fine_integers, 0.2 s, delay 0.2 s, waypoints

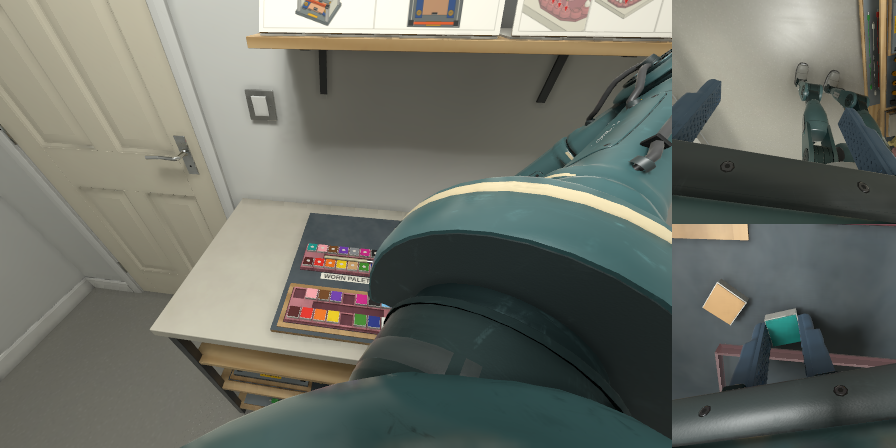R 112 -536 41, 1 0 -100, 71 -71 0, 27. L 347 350 357, 0 0 -100, 0 -100 0, 110. Base. Head -52 41. Camera 82 -66 590, 47 -59 -66, -78 -62 0
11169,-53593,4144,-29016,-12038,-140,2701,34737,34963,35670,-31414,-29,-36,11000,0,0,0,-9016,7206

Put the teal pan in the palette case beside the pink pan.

18473,-45815,6253,-29081,-11871,-111,0,34715,34994,35601,-31417,-29,-39,11000,-13,-10,-3,-8975,7200
